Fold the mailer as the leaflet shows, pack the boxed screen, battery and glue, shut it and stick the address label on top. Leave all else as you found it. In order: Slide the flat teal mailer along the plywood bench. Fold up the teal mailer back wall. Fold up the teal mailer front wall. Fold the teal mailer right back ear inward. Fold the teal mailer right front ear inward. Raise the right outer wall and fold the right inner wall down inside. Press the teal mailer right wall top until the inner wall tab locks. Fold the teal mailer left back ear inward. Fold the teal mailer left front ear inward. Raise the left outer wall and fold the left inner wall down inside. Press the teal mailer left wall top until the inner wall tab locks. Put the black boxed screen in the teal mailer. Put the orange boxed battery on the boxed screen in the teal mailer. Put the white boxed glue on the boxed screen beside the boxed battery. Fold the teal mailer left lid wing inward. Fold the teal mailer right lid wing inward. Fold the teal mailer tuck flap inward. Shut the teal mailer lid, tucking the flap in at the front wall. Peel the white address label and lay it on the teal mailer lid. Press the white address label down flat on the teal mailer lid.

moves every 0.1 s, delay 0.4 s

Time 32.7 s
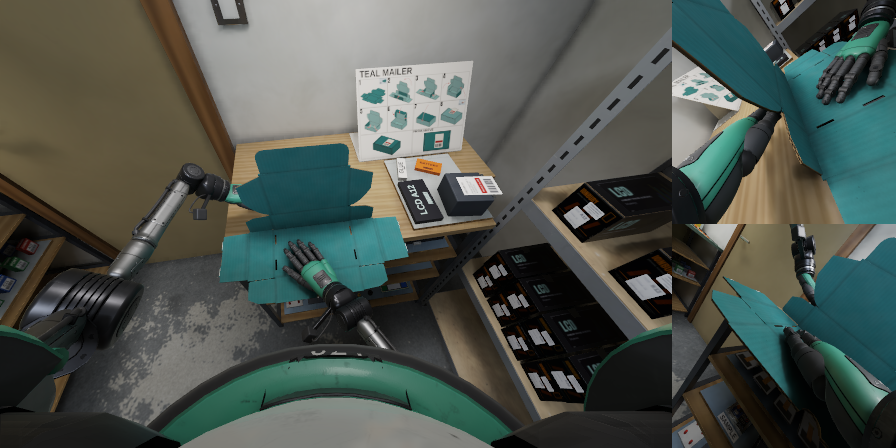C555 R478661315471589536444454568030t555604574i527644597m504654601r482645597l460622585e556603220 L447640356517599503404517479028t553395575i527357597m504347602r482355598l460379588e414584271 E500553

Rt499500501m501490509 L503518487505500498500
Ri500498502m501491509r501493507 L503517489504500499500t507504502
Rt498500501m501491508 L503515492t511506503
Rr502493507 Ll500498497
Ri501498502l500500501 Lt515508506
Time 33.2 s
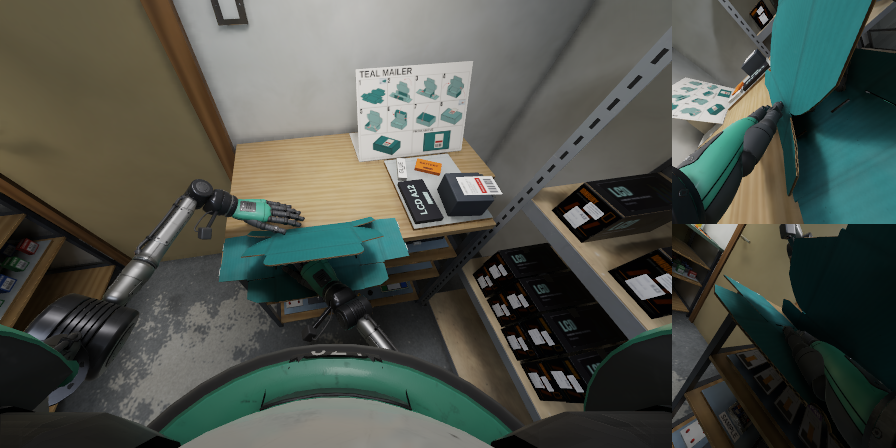C555 R478661315471589536443454569029t557604574i526643597m504653603r482644599l460622586e556603220 L452646347517598507402517487027t554394571i527357597m504347602r482355598l460379588e413589262 E500553

Rt499500500r502493507 Lt515509507
Rl500501500 Lt516510508
Rt499501500m501492509r502494507 Lt518512508
Rt498501501 Lt518512509
Rm501491509l500500499 L502511496t519513509
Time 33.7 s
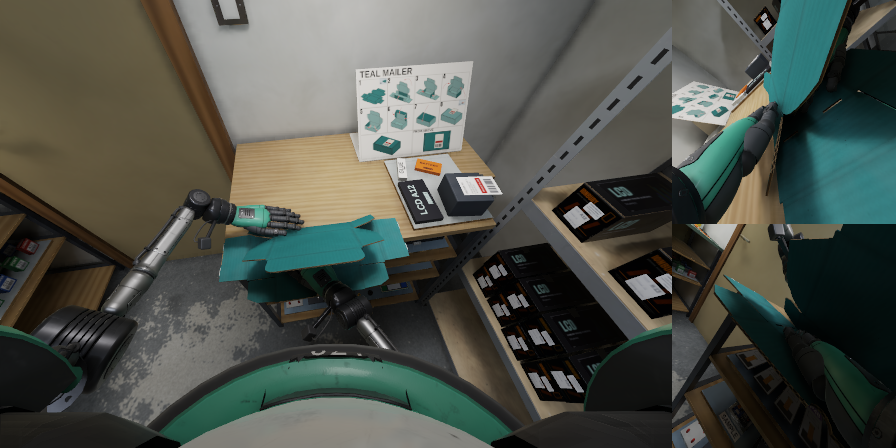C555 R478661315471589535444454569029t555604574i527643597m504652602r482644598l460623585e556603220 L452648345522597509404523486024t548391568i527357597m504347602r482355598l461379588e413590260 E500553

Rt499500501m501491509r502493507l500501499 Lt519513509
Rt498500501r502492507l500500499 Lt519514509
Rt500500501l500499501 Lt519514509
Rt501499501r502494506 Lt519515509
R502512497t500500501 Lt520515508
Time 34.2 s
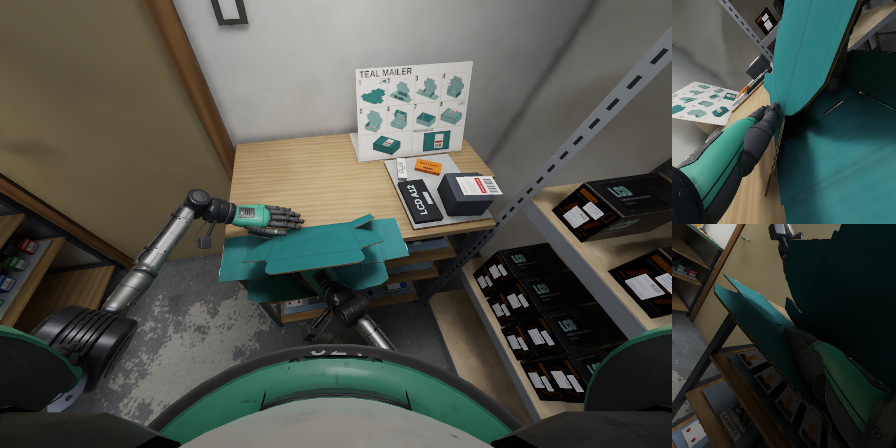C555 R478661315471589535444455569029t555604574i527644597m504653602r482645598l460623585e556603220 L453648345522597509404523486026t550393571i527357597m504347602r482355598l461379588e413590260 E500553

Rt501499500r501493507 Lt519517510
Rr501494507 Lt521516508
Rt499500501i500498503 Lt521517507
Lt521516506
Rt499500501r501494506 Lt521517507
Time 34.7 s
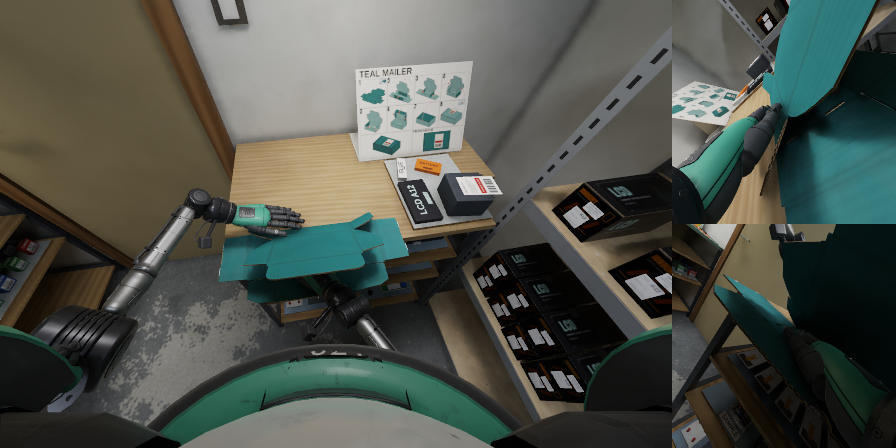C555 R478661315471589535444455569029t556604574i527643597m505653602r483645598l460623585e556603220 L453647345522597509404523485027t552394573i527357597m504347602r482355598l461379588e413590260 E500553

Rt500500501m500492508r501495505 Lt522516505
Ri499497503 Lt522517506
Rt500499500r501494506
Rt499500500
Rt501499500i499498502 L499514494504503506500t522517506
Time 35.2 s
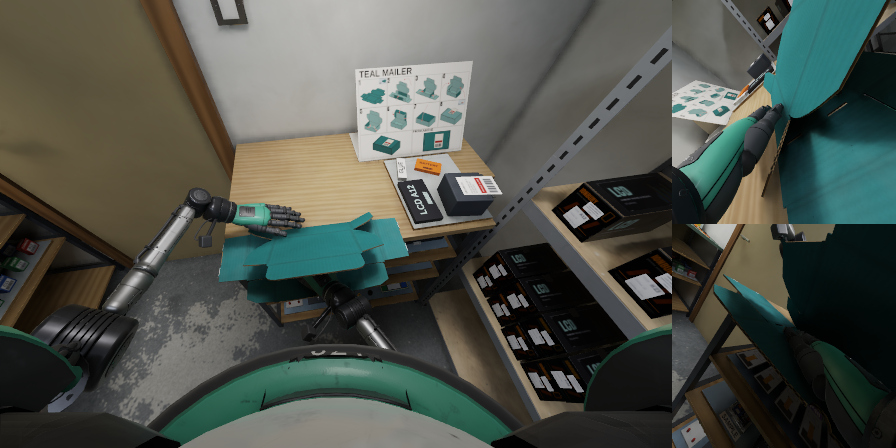C555 R478661315471589535444454569029t555604574i527644597m505653602r483645598l460623585e556603220 L453647346522597508404523485029t553395575i527357597m504347602r482355598l461379588e413590260 E500553

Rt500499500
Lt522518506
Rt501499501
Rt505498501
Rt504499501i499497503r500495506 Lt522518506
Rt504499500m499492508 Lt523518505
Lt523518505
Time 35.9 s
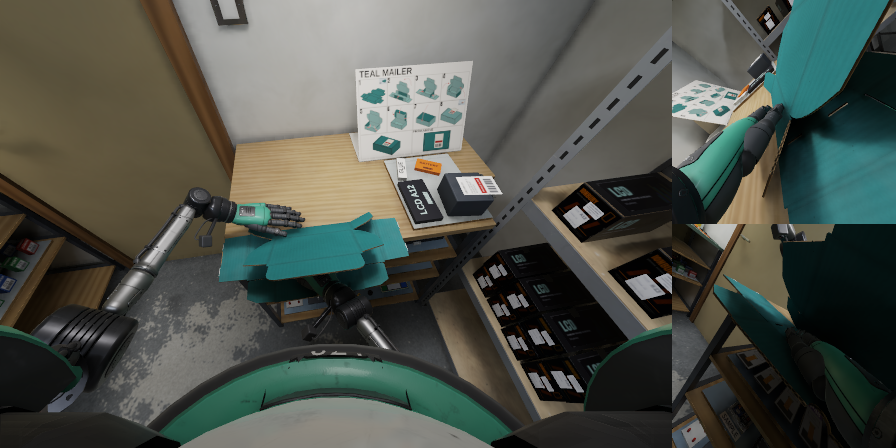C555 R478661315471589535444455569029t551604574i527644597m505653602r483645598l460623585e556603220 L453647346522597508404523484029t554396575i527357597m504347602r482355598l461379588e413590260 E500553

Rt501500501r501495505 Lt524518505
Rt501499501r501494505
Rt502499501 Lt524519505
Rt503499501r501495505 Lt523517506
Ri500497504r501494506 L496509497502503506500
Rt502499501m500492508 L489500503499504507500
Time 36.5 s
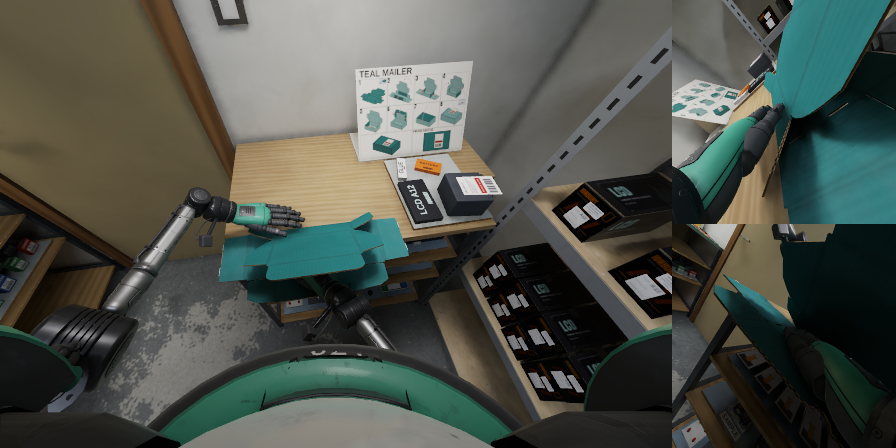C555 R478661315471589535444455569029t556604574i526643596m504653602r482645598l460623585e556603220 L453647346522597508404523484029t555396575i527357597m504347602r482355598l461379588e413590260 E500553

L485492512498503507500
Rr501494507 L486490521498501505500t518516506
Rm500493508 L490493525499497502500t512511503
L492498525501491499500t506506500
Rt500499501r501495505 L493503521502486497500t502502500
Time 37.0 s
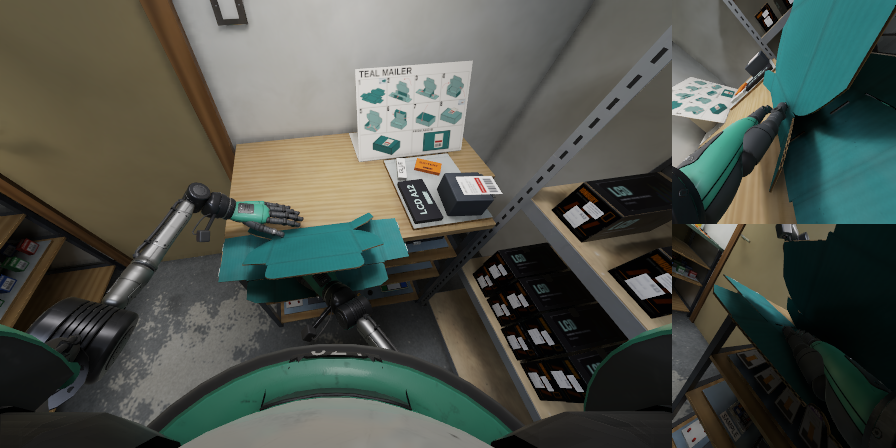C555 R478661315471589535443455569030t558603574i527644597m504653602r482644598l460623585e556603220 L450645347518598504403519485034t564401576i527357597m504347602r482355598l461379587e413589262 E500553

Rt499500501m500493507 L493507516502483496500t498498499l500500499
Ri499497503 L495508510502485496500t490491497
Rm500494506 Lt488488495
Rm500493507 L499502502501498500500t485488497l499497496
Rt500499501i500497503 Ll499497496
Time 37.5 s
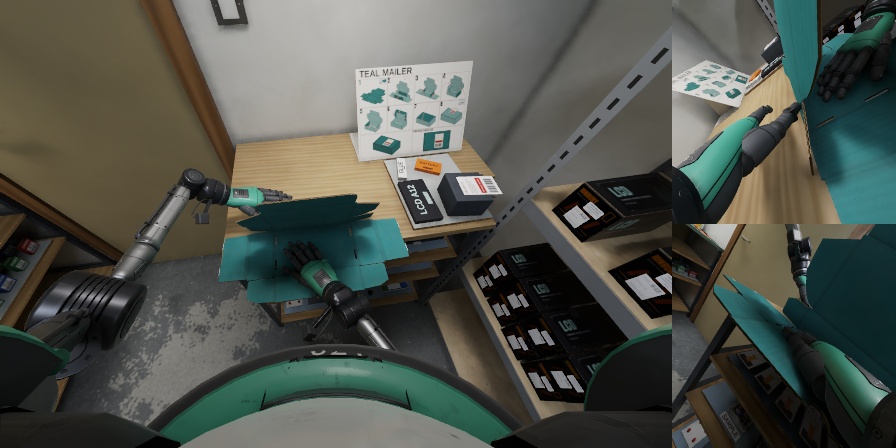C555 R478661315471589535444454569030t556604574i527643597m505653602r483644598l460623585e556603220 L446643358519598505407520471046t577413580i527357597m504347602r482355598l461378587e415584271 E500553

Lt491495500
Lt493496499
hold
Rt499500501
Lt501500500
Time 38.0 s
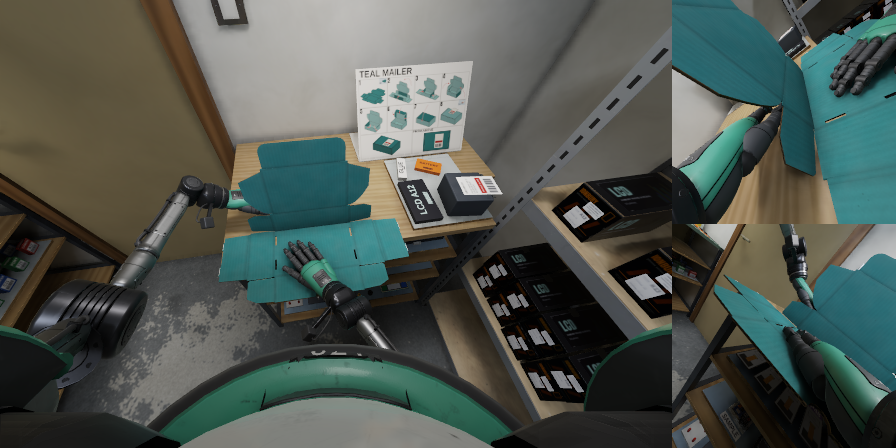C555 R478661315471589535444455569029t556604574i527643597m504653602r482645597l460623585e556603220 L445645360521597509411523461032t561399576i527357597m504347602r482355598l461380589e415586269 E500553

hold
Rt500500501
Lt499500500
R502511498r501496506 L498501501t498499500
R502505498t498500500i500497504 L482499499499497501500
R502498498 L464497496498493503500t499499500
R502492498t500499500r501494506 L453495493498492504500
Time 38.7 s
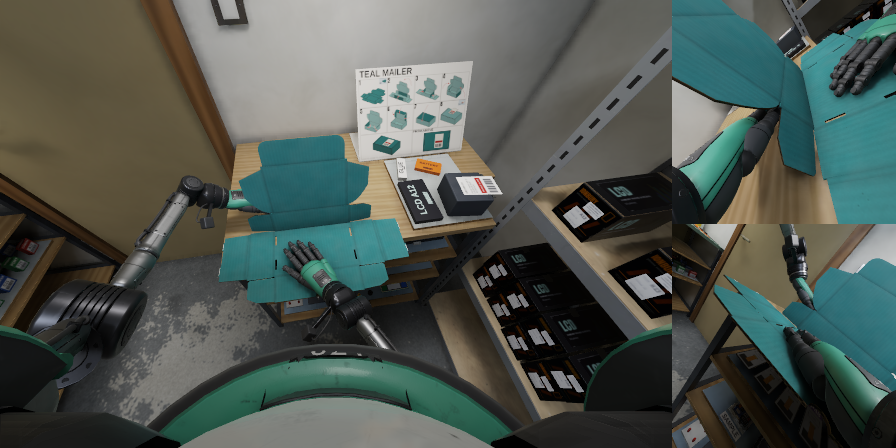C555 R478661315471589535444455569029t555604575i527643597m504653602r482645598l460623585e556603220 L445645360521597509411523461030t558397575i527357597m504347602r482355598l461380589e415586269 E500553

R502488497t501500500i500498502m500495505r501493507 L452495492498492504500t501500500
R510488485497497497500i500501499 L454494492498491504500t499500500
R520489472496494496500i500503497m500502498r500504496 L456493491498492504500
R526491463495492495500m500505495r499507492 L469486486497497505500
R528492459495491495500i500501498m500506494 L484478479497503506500
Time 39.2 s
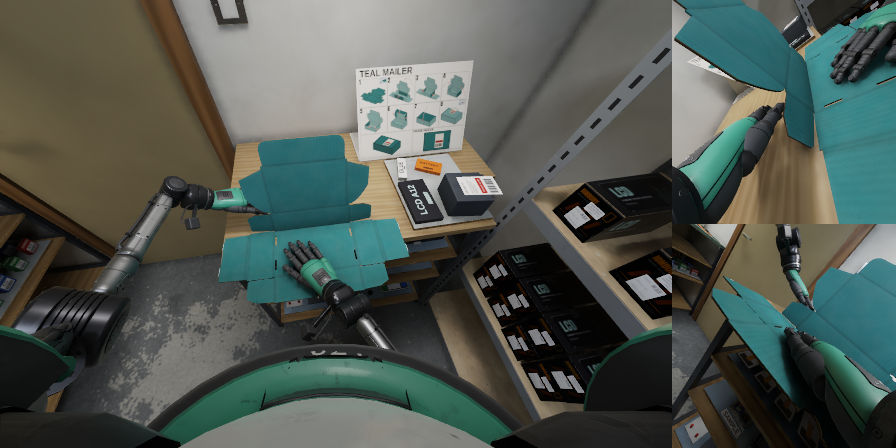C555 R479660314473590533443457570027t554604575i527642599m504651604r483643600l460623585e555603218 L435644359518598508413519455029t557396574i527357597m504347602r482355598l461380589e410585265 E500553

R529492458495490495500i500502498 L496471474496507507500e476489478
R529492458495490495500i500501498 L502468472496509506500
R528493459494490495500i500500499 L503478480497507504500
R527494460494491495500i500499501 L502492492
R522502467495493496500
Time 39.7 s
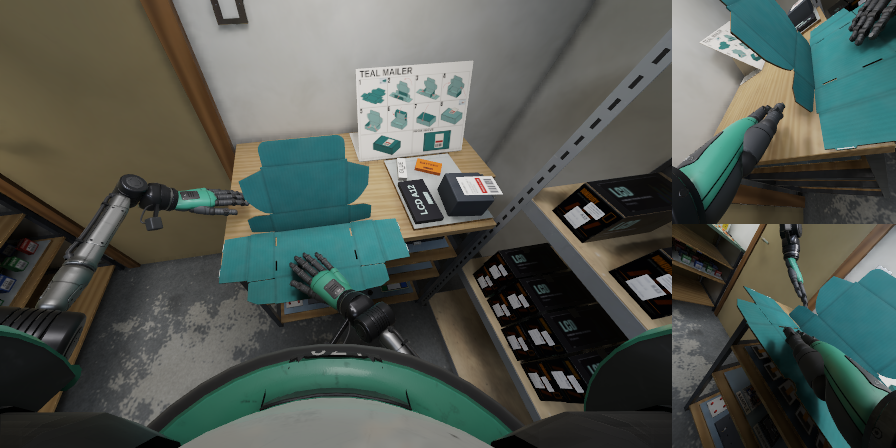C555 R489654300477594524433467566028t555604575i527643598m504652604r483644599l460623585e570600210 L414638351508600505416509447029t556396574i527357597m504347602r482355598l461380588e400582257 E500553

R517512475497495497500
R510523484498497498500
R505530491
R502522496
R501509499
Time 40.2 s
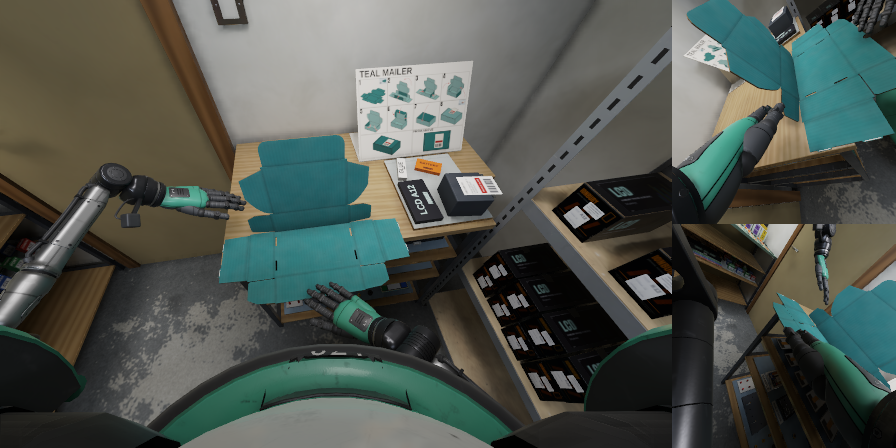C555 R504651279482598512420478556029t555604575i527644596m504653602r482644598l460623585e592589205 L414629343501600501411502454030t556396574i527357597m504347602r482355598l461379588e393578251 E500553

hold
hold
hold
hold
hold
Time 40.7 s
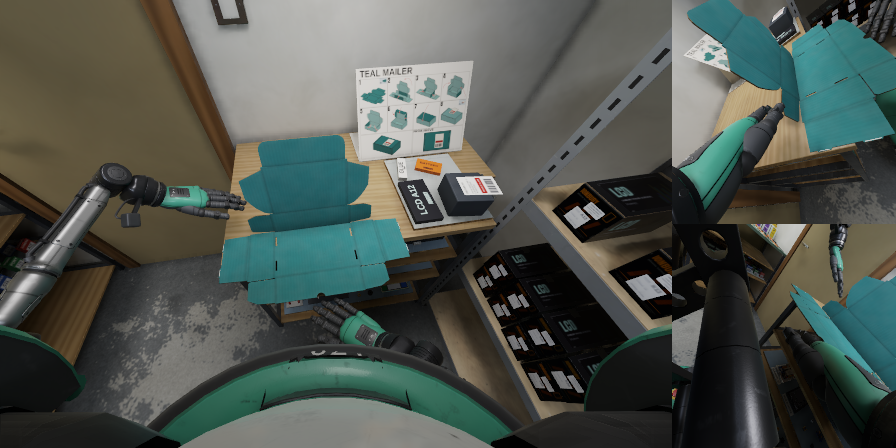C555 R507662274484598510418481555029t555604575i527644597m504653602r482644598l460623585e594588205 L414629343501600501411502454030t556396574i527357597m504347602r482355598l461379588e394578251 E500553

L500499499
hold
L500499500
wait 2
Lt502501501i500501502l500497497
Lt517516509i499508509m500505505r500501501
Lt522544528i497520519m500516514r502509509l501501501
Lt504573543i495529522m500527518r503520516l504505506
Lt462591542i496528518m500537517r504526518l508513513
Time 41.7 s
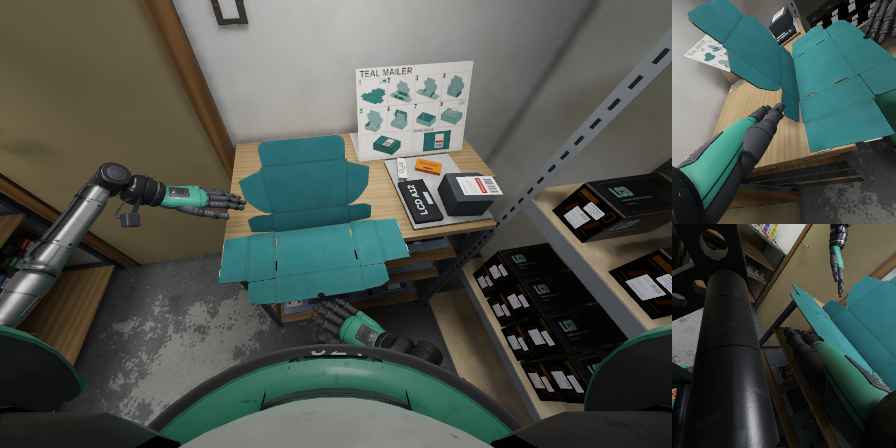C555 R507662274484598510418481555029t555604575i527644597m504653602r482644598l460623585e594588206 L414629343501600501411502454030t556396574i527357597m504347602r482355598l460379588e394578251 E500553

Lt441578525m500527510r503522513l510515513
Lt454543508i499510505m500517505r502515507
Lt479522498m500509502r501512505l504507505
Lt490509497
L503500493500503500500t493497500i500505502m500508500r500510502l501505503
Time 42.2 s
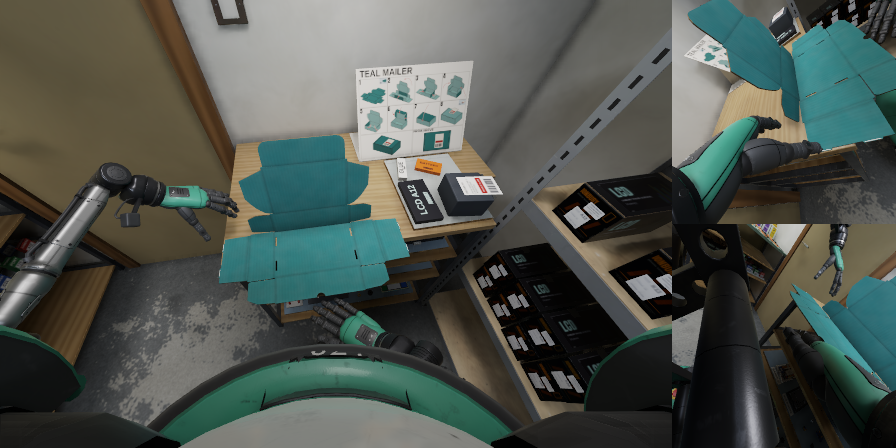C555 R507662274484598510418481555029t555604575i527644597m504653602r482644598l460623585e594588206 L414629343501600501411502454079t555479623i522388621m504380623r486378615l466385594e394578251 E500553

L509500478500510500500t495488501i500509501m500511500r500512500l501508505
L517502468499515500500t498486501i500511501m500511500r500511500l501508504
L527504468499517500500i500510500m500511500r500510500l501506503
L536506474499515500500t500496501i500501500m500501500r500504500l500503501
L543506483500512499500t500504500i500498500m500501500r500501500l500502501
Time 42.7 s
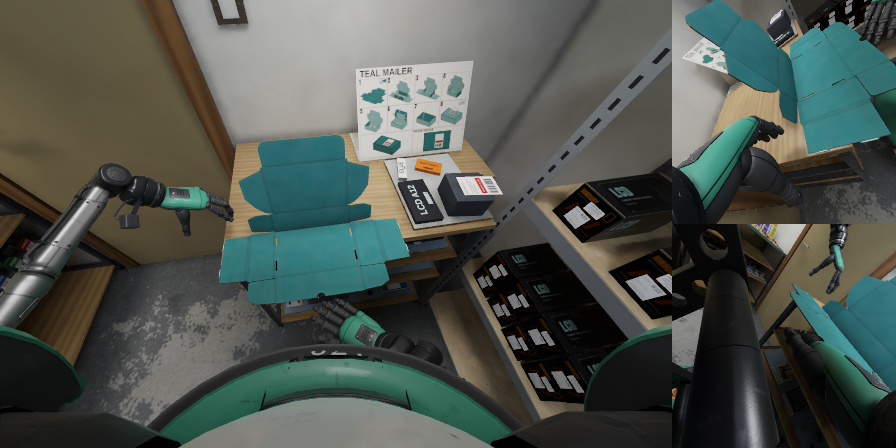C555 R507662274484598510418481555029t555604575i527644597m504653602r482644598l460623585e594588205 L415629340502600501410502457096t516509624i521397625m504396626r487396622l472397603e393578250 E500553

L547506492500508499500t500501500i500499500m500501500r500502500
L550506500t501486499i500508500m500506499
L551505506t501470498i499516500m500509499
L551505508500500500500t500504499i500498499m500501500
L551505508t499511499i500496499m500499500r500501500l500501500
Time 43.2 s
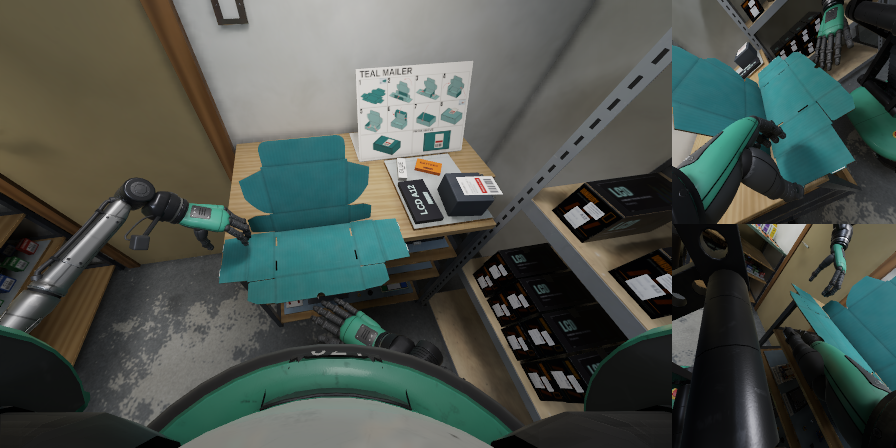C555 R507662274484598510418481555029t555604575i527644597m504653602r482644598l460623585e594588206 L432631327501600501402502482078t515498625i521406626m504406626r487406622l473408608e393580244 E500553

L551505508m500497500l499500500
L550505508l500499500
L549505507t500502500m500499500l500499500
R499500504 L541507506500500500500
R498500513 L525511505500500501500
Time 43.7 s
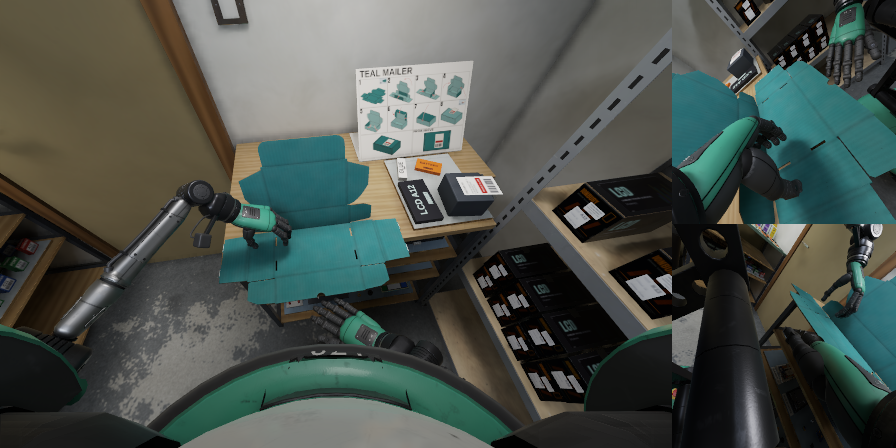C555 R507662274484598510418481555029t555604575i527644597m504653602r482644598l460623585e594588206 L457634330501600500401501484065t515491625i521411626m504411625r487409622l473408608e403587251 E500553

R498500521 L512516504500500502500
R497500524 L507517504500500502500
R498500520 L506514502
R499499511 L502510500i500499500
Rl499501498
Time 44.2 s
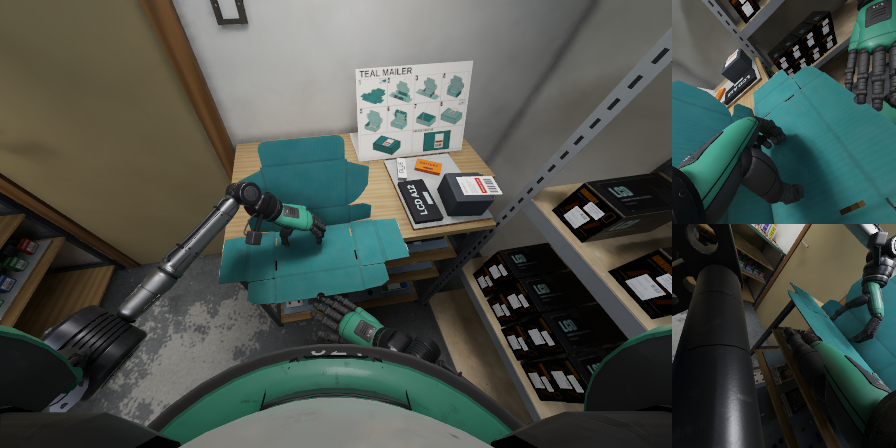C555 R506662277484598510418481555029t555604575i527644597m504653602r482644598l460623585e593589207 L479638334500600500401500484072t515497624i521410625m504409625r487409622l473407608e415591259 E500553

Rl499502498 Li500497500m500496501
Rl498502497 Li500496501m500495502
Li501495501m499494502
R501500502l498501498 L500508498m499493502
R502501501 L500504498i501494500
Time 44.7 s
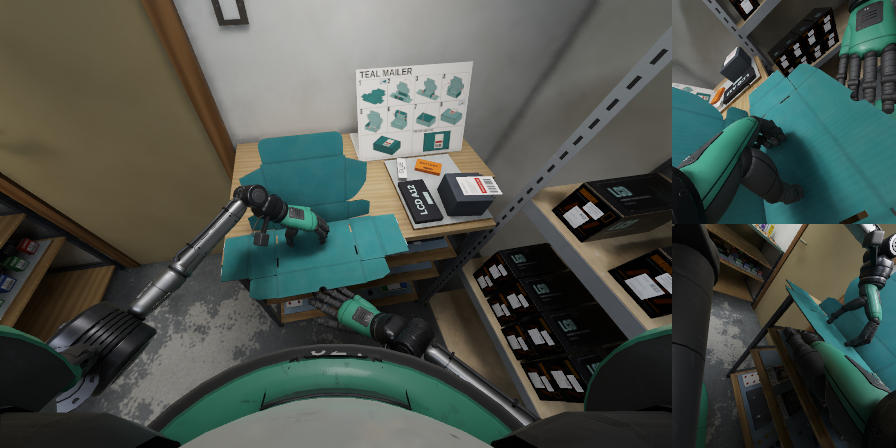C555 R506662284484598510418481555029t555604575i527644597m504653602r482644598l461621587e593592214 L481641336501600501401501484070t515497624i521412625m504412624r487409622l473407608e418592261 E500553

R503503499l499501499 L500501501i501494499m500493501
R504504498l499501499 L500498506i500498499m500493501
R503503501e500499499 L500500509499499502500i499502500
R502500509 L500506506500497502500m500496500
R501498512l501499501 L499509502500496501500m500500499
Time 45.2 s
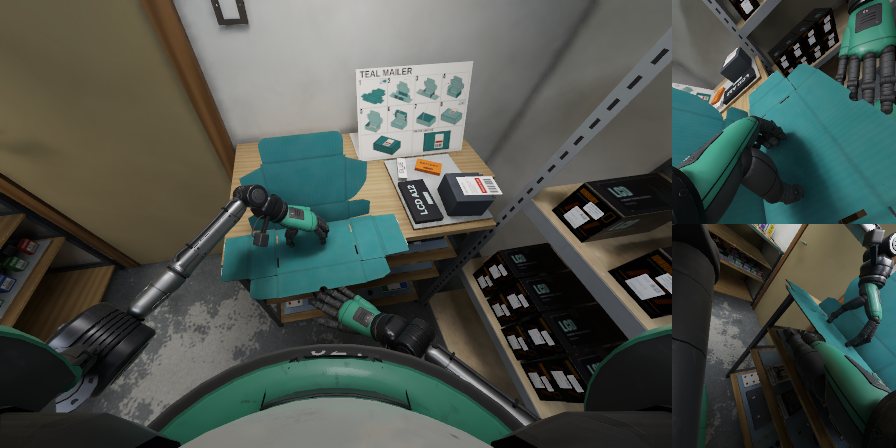C555 R506663283484598511418480555029t555604575i527644597m504653602r482644598l460623585e593592214 L481640335501600500401501484073t515497624i522407626m503411625r487409622l473407608e418592260 E500553

R501498508 L498509499i500501500m500501500
hold
Li500501500m499502501
Rl499501499 L497508499m499503501
hold
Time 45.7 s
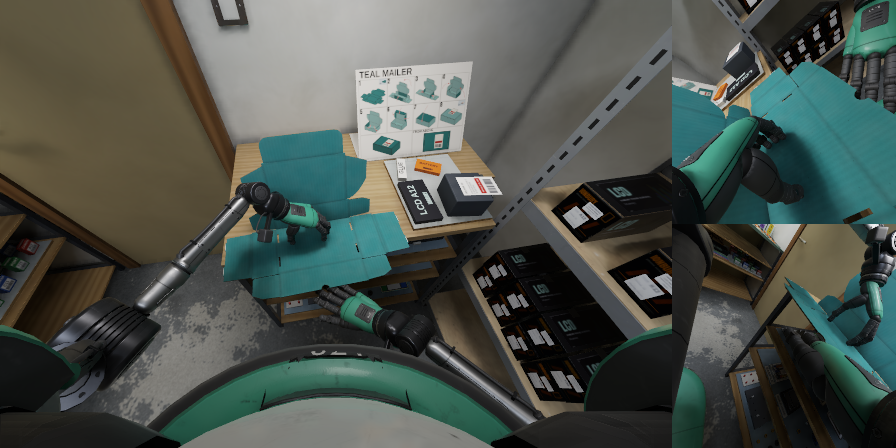C555 R507664286484598510418481554029t555604575i527644597m504653602r482644598l461623585e593592216 L482641339500600501402500480075t515497624i521408626m504406625r487409622l473407608e419592262 E500553

R499494502l498501499 L497508499m499504502
R500483503500499500500l498501499 L497509499i501501500
R499475502500501500500 Lm500505502
R496471500500505499500 L497510499
R493471500499509499500l499503496
R491472503499510498500r500501499 Lm499504502
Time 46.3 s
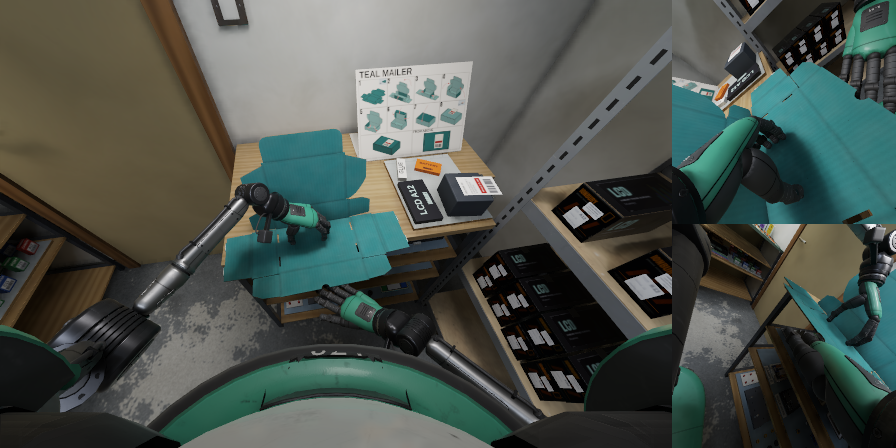C555 R507663286484598510418481555029t555604575i527644597m504653602r482644598l461622586e593592216 L482641338501600501402501480074t515497624i521409625m504406625r487409622l473407608e419592262 E500553

R490473509499510497500 Lm499504502
R490475514498509496500l499504495 L496511498m499505502
R489479518497510496500l500502496
R486484520496512496500r499503496l500502496
R484489520495514496500r497505495l500502496
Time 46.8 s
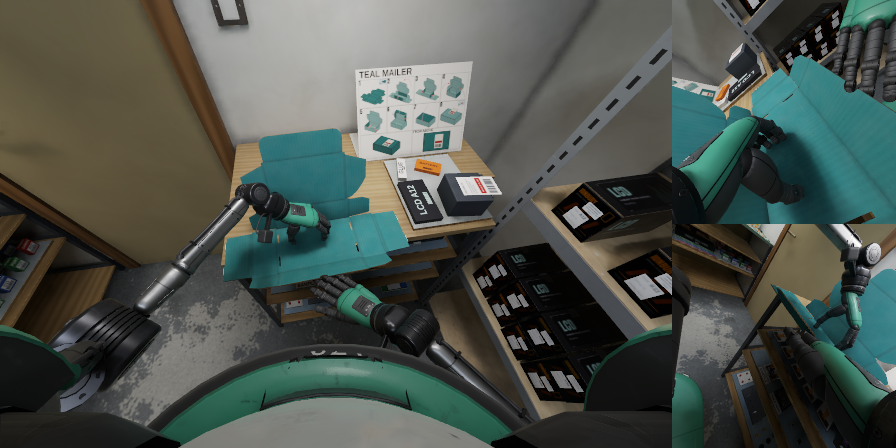C555 R505649287487599510424483563029t555604575i527643597m504653602r482644599l460621587e588593208 L482641339501600501402502480073t515497624i521410625m505408625r487409622l473407608e419592262 E500553

R482495520495516496500l500500501e460512513 Lm499505501
R482502518495516496500m498502498r496505494l500498503e470510518
R484508515496513497500m497502497r497502498l500498503e481507520
R489512511496509498500r500499500e490505517
R493513507497506498500m496502497r501499500e497503513 Li499499500
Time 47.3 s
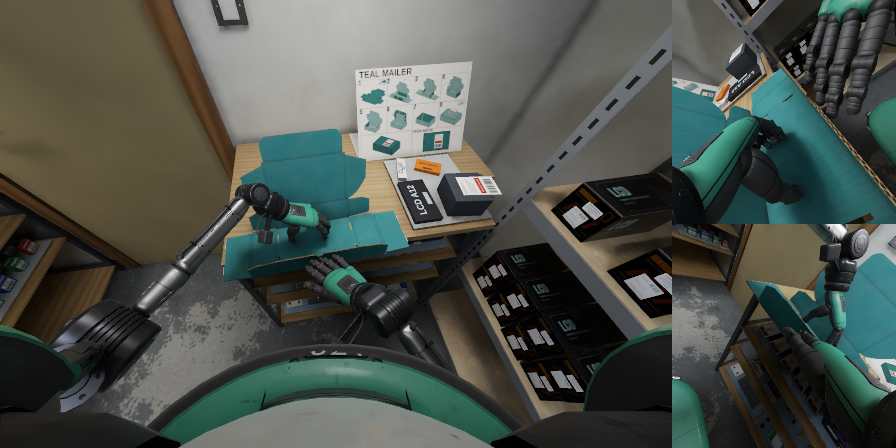C555 R500640293495600505436493576029t555604575i527643597m506652603r485642601l460624583e568599208 L482641339501600502402502480073t515497624i521410625m504409625r487409622l473407608e419592262 E500553

R496511504m496502498e500502509
R499509503498502499500m495500500e500501505
R500507502497501499500m495500500 Lm501506502
Rm494499501 Lm502506502
hold
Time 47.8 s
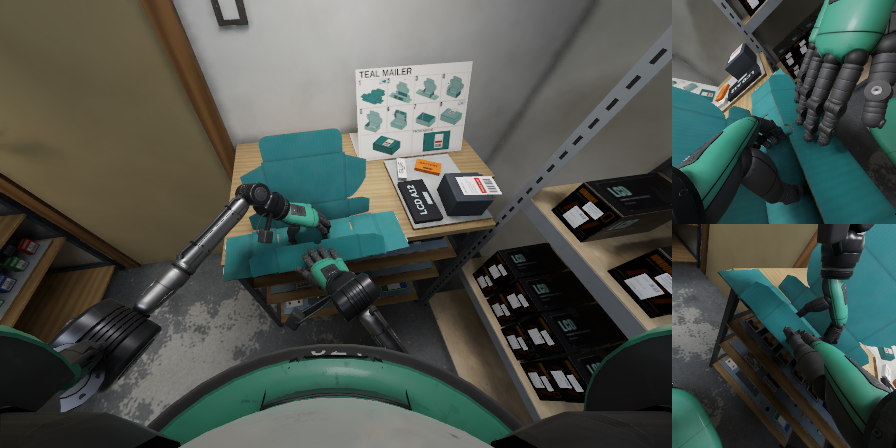C555 R492642300500600499455501589029t555604575i527643597m506654601r482645597l460623585e559603216 L482641339501600502402502480073t515497624i521410625m503409625r487409622l473407608e419592262 E500553

Lm502506502
Rm494498502 Lm502506502
Rm493498502
Rm493498503
Lm502506501
R501504502m493497503
R502502502497500499500m493498502e504502507
R505498500499497499500m493498502e516501510
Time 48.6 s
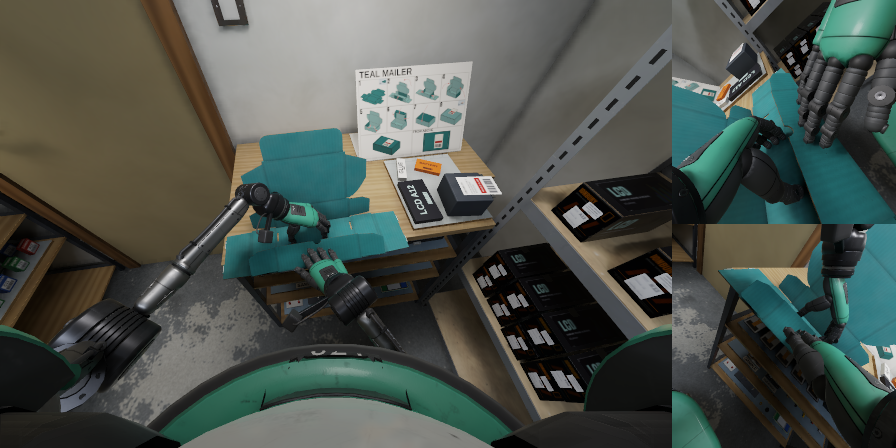C555 R492643300500600500456500590030t555604575i527643597m506655600r482645597l460623585e560603216 L482641339501600502402502479073t515497624i521409625m503409625r487409622l473407608e419592262 E500553

R511492495501492500500e530498508
R514489488501490501500m495499500
R513493479501491502500m498499500
R510500473500494501500m498499500
R507507470 Lt500499500
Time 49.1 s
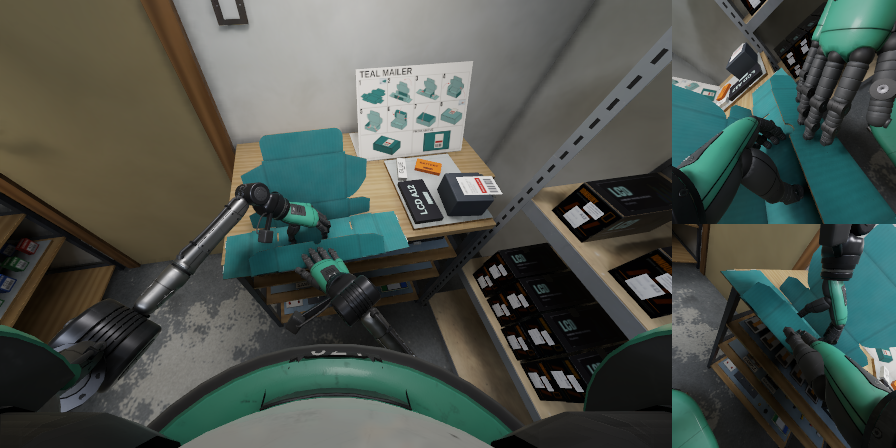C555 R493641299500600501452499588029t555604575i527643597m501653602r482645597l460623585e563603218 L482641339502600502402502479073t515497624i521409625m504409625r487409622l473407608e419592262 E500553

R505509475m503501500
R502506486m506502499
hold
hold
hold
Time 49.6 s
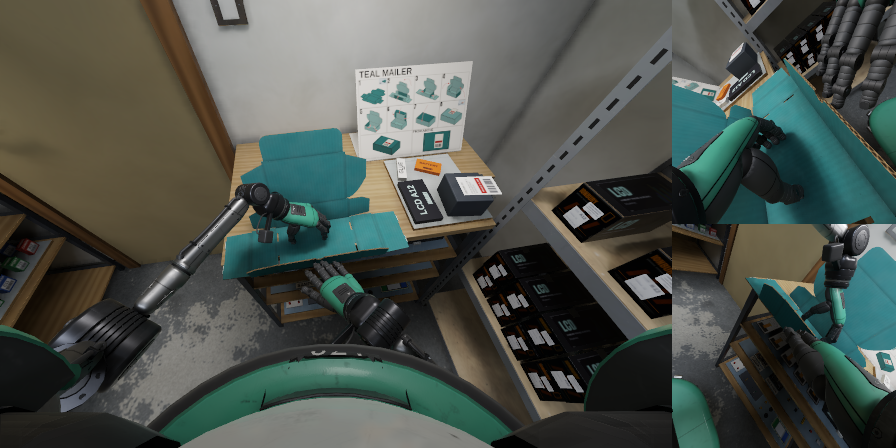C555 R499640287497600503443496582028t555604575i527643597m498652603r482645597l460623585e577598211 L482641339501600502402502479073t515498624i521409625m504409625r487409622l473407608e419592262 E500553

hold
R500500501
R500500502
Lm501506502
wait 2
R522498504501496501500
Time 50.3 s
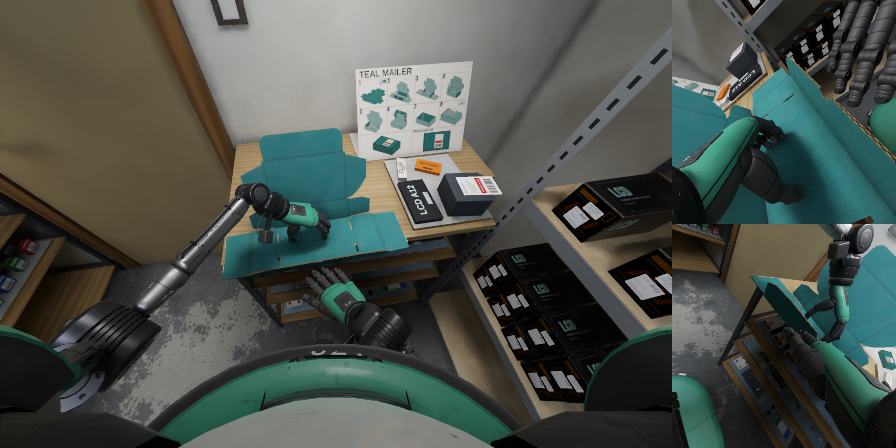C555 R499641285498600503443496582029t555604575i527643597m504654602r482645597l460623585e579597209 L482641339501600502402502479073t515497624i521409625m504409625r487409622l473407608e419592262 E500553

R545494508503491502500
R556492510504488503500
R555492510503489503500
R552490514502493502500
R547488520501497501500
R540489526500501500500 Lm501505501
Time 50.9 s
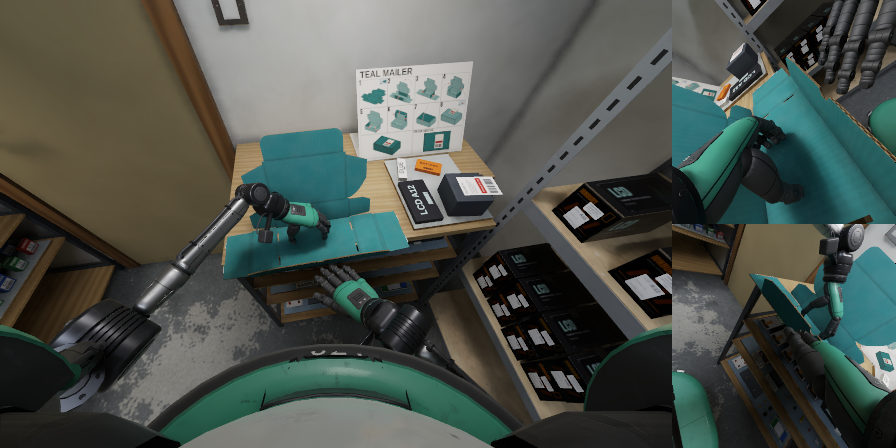C555 R509640287496600505438494578029t555604575i527643597m504654602r482645597l460623585e590593211 L482641339502600502402502479073t515497624i521409625m504408626r487409622l473407608e420592262 E500553

R533492531500504500500
R524496538500508500500
R517499543501510501500
R512499545501511501500
R511500546501511500500
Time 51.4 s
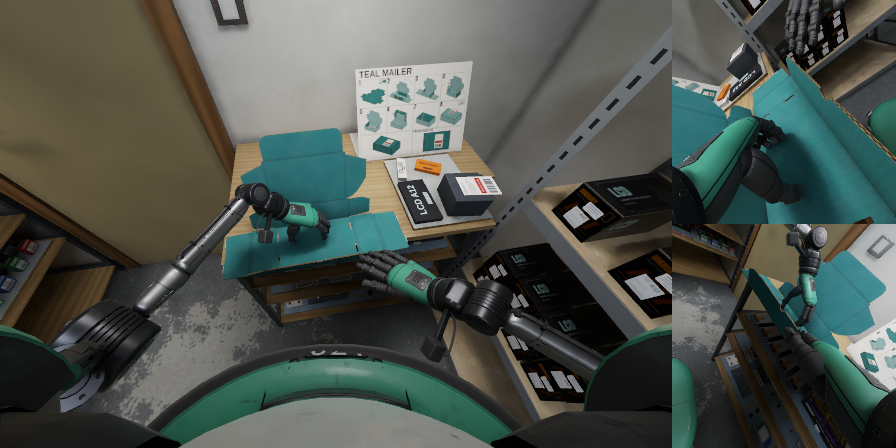C555 R535635295492599508430489571029t555604575i527643597m504654602r482645597l460623585e617570221 L482641339502600502402502479072t515497624i521409625m504409625r487409622l473407608e419592262 E500553

R509500547501510500500
R506501548501508501500 Lm500505501
R500501551501505501500
R494503553
R490503554 Lt500501500
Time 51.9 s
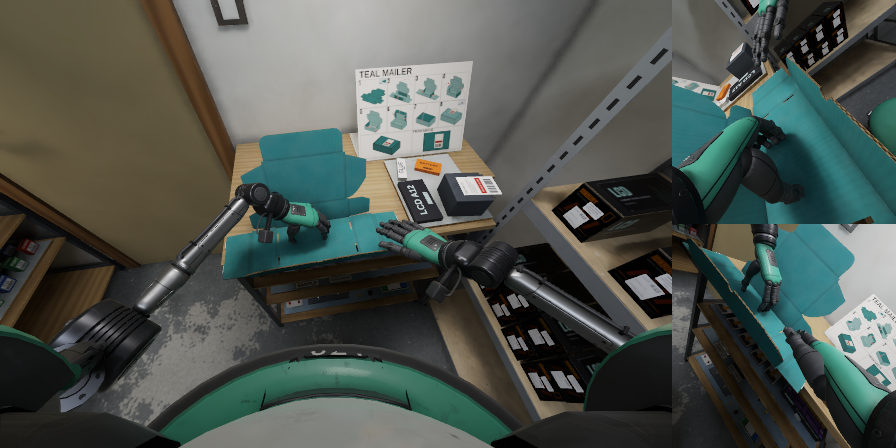C555 R544634318492599510444487582029t555604575i527643597m504654602r482645597l460623585e614575229 L482641339501600502402502479073t515497624i521409625m504409625r487409622l473407608e419592262 E500553

R490503554 Li501500500
R490503554 Lm501505502
R491503550 Lt501501500
R494502532
hold
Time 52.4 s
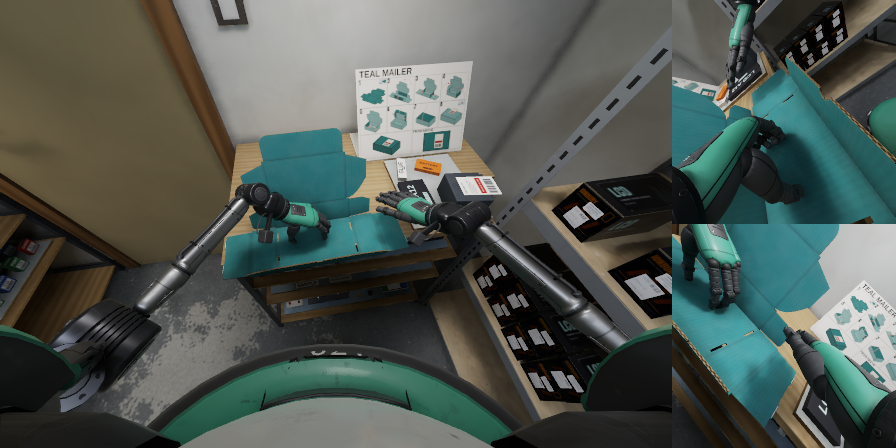C555 R543635345492599511450486586029t555604575i527643597m504654602r482645597l460623585e603585247 L482641339501600502402502480073t515497624i520409625m504409625r487409622l473407608e419592262 E500553

R500501501
hold
Rt501500500
Rt511492504i499495505m500498502r500500501 Lt500499500
Rt523467520i497486514m500487511r501495506l501499502
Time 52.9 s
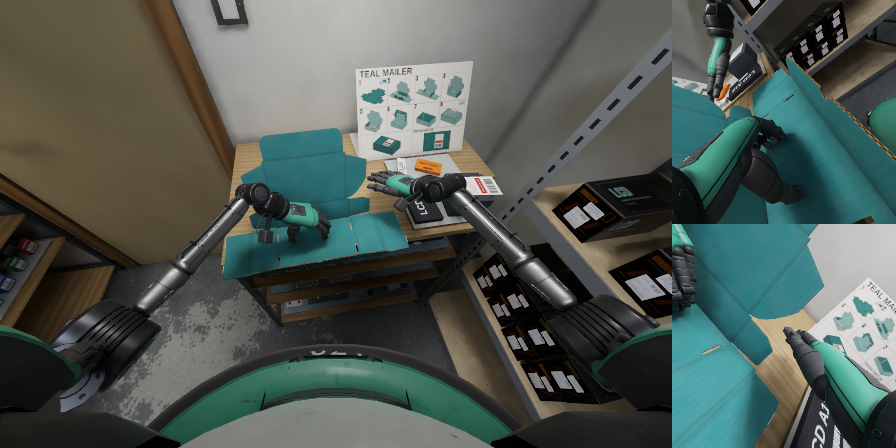C555 R540636364492599511450486586029t555604575i527643597m504654602r482645597l460623585e592587263 L482641339501600502402502480073t515497624i521409625m504409625r487409622l473407608e419592262 E500553

Rt514437538i495471523m500470519r503485514l504496506 Lt499499500
Rt481414545i496470521m500464519r504476518l508489512
Rt442412531i497479512m500468511r504473516l509488512
Rt449443514i499487506m500480505r503477511l508487511
Rt465470500r502485506
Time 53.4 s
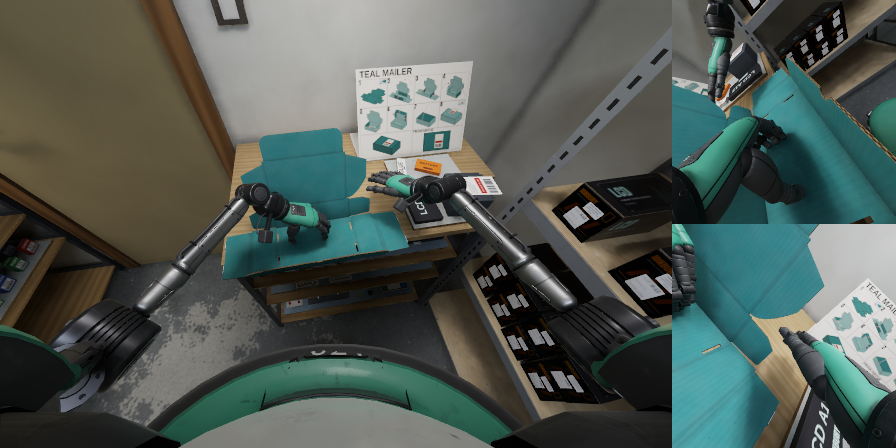C555 R540636364492599512450486586033t566596580i526639602m504650606r482644598l460623585e592587263 L482641339501600502402502480073t516497624i521409625m504409625r487409622l473407608e419592262 E500553

Rt487488497l502495504
Rt492495498r500497501
hold
hold
hold
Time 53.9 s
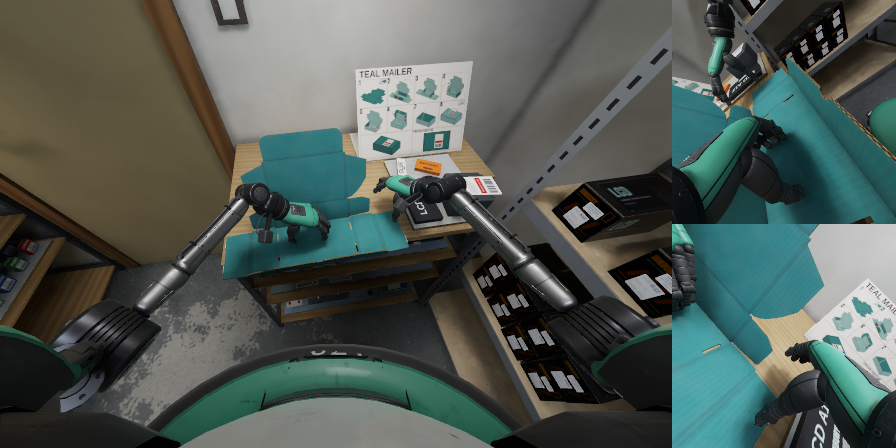C555 R540636364492599512450486586096t523493625i521607624m504607625r487610620l471606601e592587263 L482641339501600502402502480073t515497624i521409625m504409625r487409622l473407608e419592262 E500553

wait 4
R498503502t500508502i500494501m500498500r500497500l500498501
R496506503t500510502i500491501m500492500r500494500l501494503
R495507504m500490500r500494500l501493504
R495506503t500505501i500498501m499500500r500493500 Lt500499501
R491505501t500516501i500493501m500499500 Lm501506502
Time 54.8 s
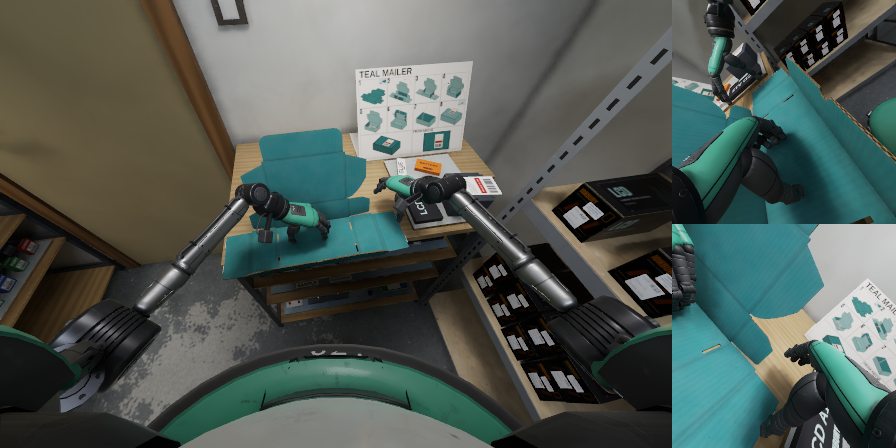C555 R540636364492599512450486586096t515488623i521606624m504607625r488607621l472605602e592587263 L482641339501600502402502480073t515497624i521409625m504409625r487409622l473407608e419592262 E500553

R485505499t500499500i500499500l500501500
R478504496t500508501i500493500m500494500l500499500 Lt500501500m501503501
R474503492499501500500t500492499i500503499m500499500 Lt500496500i500503500m500502500
R479501479498505499500t500499500i499500500 Lt500489500i499506500m500503500
R487501467496509497500t500494499i500504500m500499500 Lt501484499i499509500m500505500
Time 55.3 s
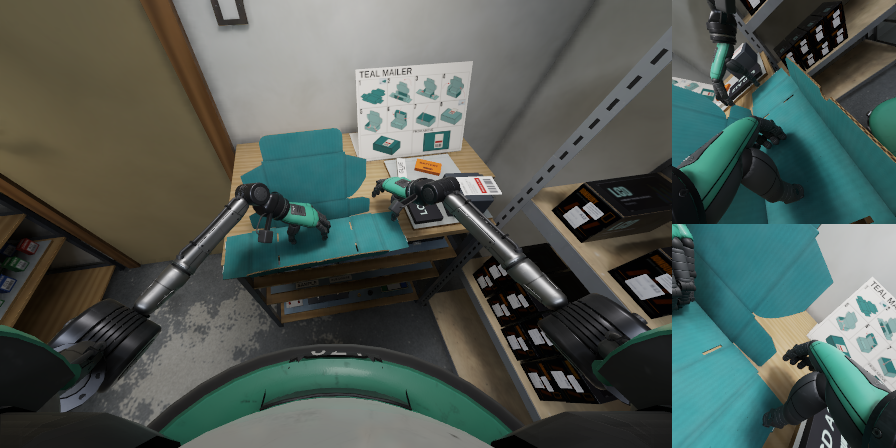C555 R537639365492599512450486586083t515501625i521597626m504601626r488598621l472598606e590588264 L482641339501600502402502480073t515497625i521409625m504409625r487409622l473407608e419592262 E500553

R488502462494512497500i500502500 Lt501486500i499508501
R483503465493514498500i501501500 Lt501490500i500505501m500505501
R476504472493515498500 Lt500498500i500503500m501503500
R468506477493514498500i502498500 Lt500503500i501500500
R461508483495507498500i503495501 Lt500505500i499496500m500497500
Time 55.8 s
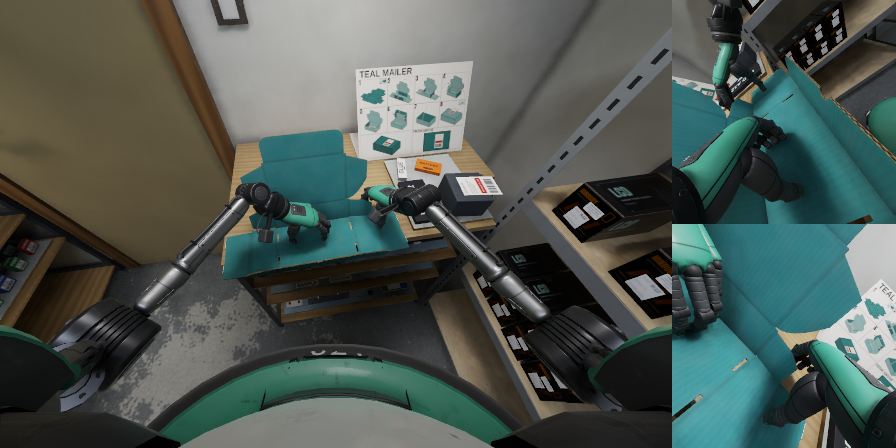C555 R527640356495599510456489589081t515501625i520595626m504598625r488597621l473593608e586592259 L482641339501600501402501480069t515494625i521411625m504408625r487409622l473407608e419592262 E500553

R458510489i506492502 Lt500503500
R462511492i507490503 Lt500502500i499489501
R470511492498496498500i509488504 Lt500502500m500497501
R487510494i509488504 Li500485501
R505509496i509487504
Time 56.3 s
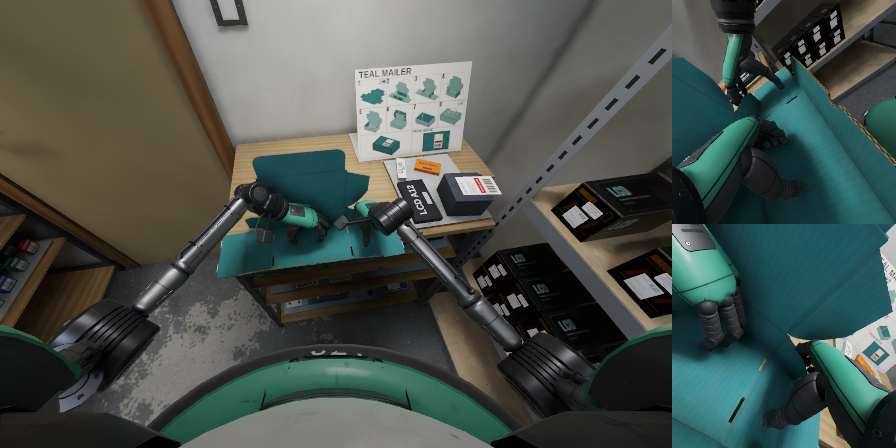C555 R517640344498600501481498598086t515498625i516603623m503596625r488597621l473593608e574599253 L481641338500600500402500480059t515492625i522422625m504413624r487409622l473407608e418592262 E500553

R524507501i506489503 Lt500501500
R538504504499495498500i504491502
R547497508500492499500
R548494507500489499500i499503499
R540494494500490499500i496507499
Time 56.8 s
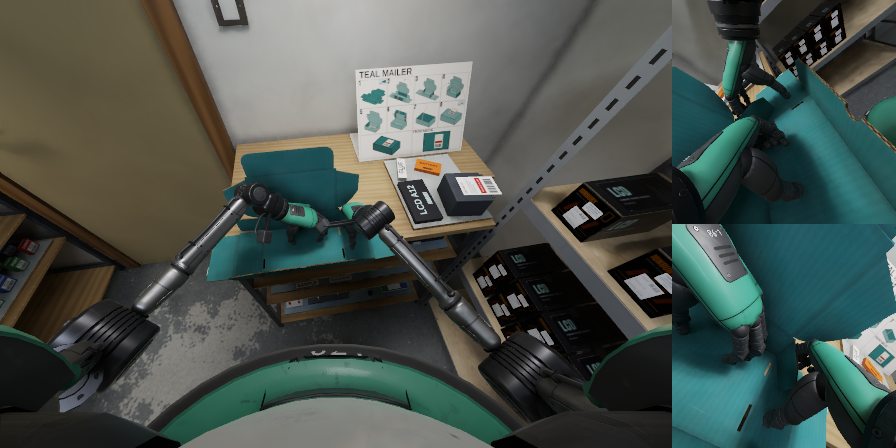C555 R510641343498600501482498598083t515498625i522597625m504596625r488597621l473593608e571600253 L482641338501600501402501480062t515494625i521423625m504412625r487409622l473407608e419592262 E500553

R529496478500493500500i496507499 Lt500502500i499485500m499499501
R515498468i497505499 Li499483500m499498501
R502500467499499500500 Li499480499
R487501478 Li499480499m499497501
R478501495499501500500 Li500481498
